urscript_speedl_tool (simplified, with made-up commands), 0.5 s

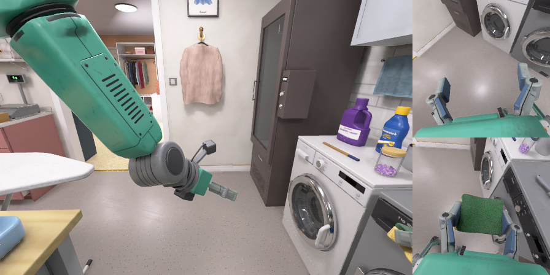R 382 269 208, 24 65 73, 95 0 -31, 71. L 17 290 398, 47 65 60, 79 0 -61, 116. Base. Head 28 20. Camera 420, 0 35 94, 100 0 0

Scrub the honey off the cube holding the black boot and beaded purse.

right: speedl(in_tool([0.000, 0.000, 0.000, 0.00, 0.00, 0.00]), a=5)
right: rq_move(101)
left: speedl(in_tool([0.000, 0.000, 0.000, 0.00, 0.00, 0.00]), a=5)
left: rq_move(0)
set_base([0.209, 0.002, 0.038])
set_head([0.00, 0.00])
